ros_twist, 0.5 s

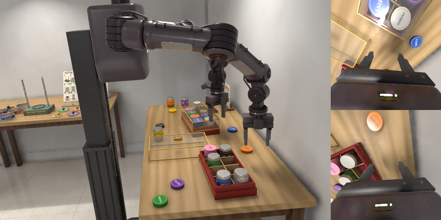R 552 -126 108, 0 0 -100, 97 -24 0, 72. L 452 143 124, 0 0 -100, 87 50 0, 72. Base. Camera 182 -1076 613, 1 94 -33, 100 -4 -7

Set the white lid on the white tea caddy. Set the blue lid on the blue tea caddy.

right_twist: {linear: {x: 0.000, y: 0.002, z: 0.000}, angular: {x: 0.00, y: 0.00, z: 0.00}}
right_gripper: {position: 0.072}
left_twist: {linear: {x: 0.092, y: 0.259, z: 0.000}, angular: {x: 0.00, y: -0.01, z: -0.32}}
left_gripper: {position: 0.072}
cmd_vel: {linear: {x: 0.000, y: 0.000}, angular: {z: 0.000}}
